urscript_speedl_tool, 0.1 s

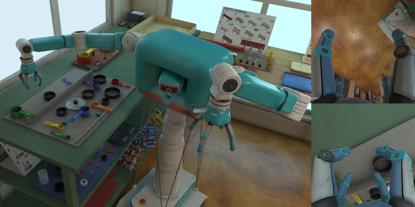R -602 889 1362, 0 100 1, 99 0 -11, 67, tips 0 -40 123, 40 0 123, 0 40 123, -40 0 123. L 221 620 702, 0 100 -1, -81 0 59, 126, tips 0 73 123, 73 0 123, 0 -73 123, -73 0 123. Base. Camera 987, 4 58 81, 100 -7 0

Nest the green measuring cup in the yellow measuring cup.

speedl(in_tool([-0.086, -0.040, -0.003, 0.00, -0.03, -0.51]), a=5) # right
rq_move(120) # right
set_thumb([0.000, 0.000, 0.000]) # right
set_index([0.000, 0.000, 0.000]) # right
set_middle([0.000, 0.000, 0.000]) # right
set_ring([0.000, 0.000, 0.000]) # right
speedl(in_tool([0.003, 0.000, 0.001, 0.00, 0.00, 0.00]), a=5) # left
rq_move(0) # left
set_thumb([0.000, 0.000, 0.000]) # left
set_index([0.000, 0.000, 0.000]) # left
set_middle([0.000, 0.000, 0.000]) # left
set_ring([0.000, 0.000, 0.000]) # left
set_base([0.000, 0.000, 0.00])
